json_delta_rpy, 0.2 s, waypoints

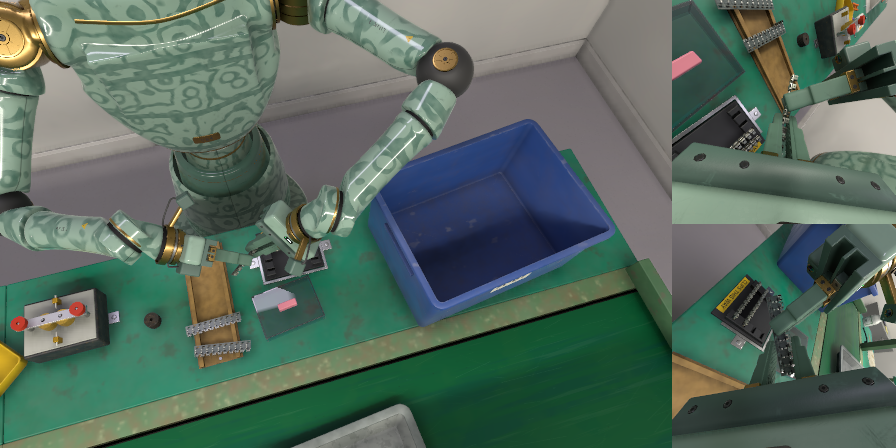R 481 26 106, 18 80 -56, 50 42 76, 21. L 465 54 104, -16 -71 -69, -58 -50 65, 7. Base. Camera 831 98 930, -41 13 -90, 27 96 2

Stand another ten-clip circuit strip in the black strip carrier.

{"right": {"position": {"x": 0.8, "y": 0.7, "z": -1.1}, "rotation": {"roll": 0.0, "pitch": -0.2, "yaw": -0.2}, "grip": 0.14}, "left": {"position": {"x": -0.2, "y": -0.6, "z": 1.4}, "rotation": {"roll": -0.4, "pitch": -0.3, "yaw": -0.5}, "grip": 0.00}}
